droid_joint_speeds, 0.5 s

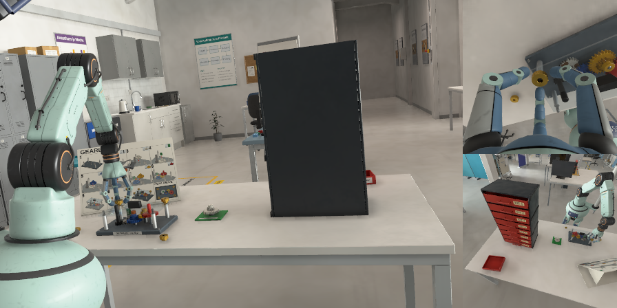R joints -40 37 91 -10 44 166, 394 349 90, 0 -1 -100, -50 -87 1, 40, tips 0 -28 147, 24 14 146, -25 14 147. Torso joints 205. Base. Camera -524 -1008 472, 75 64 -16, 63 -77 -12

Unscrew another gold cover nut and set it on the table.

[0.00, 0.00, 0.00, 0.00, 0.00, 0.00, 0.83, 0.000, 0.019, 0.000, -0.013, -0.006, 0.000, 0.016, -0.010, 0.000, 0.000, 0.000, 0.000, 0.000]
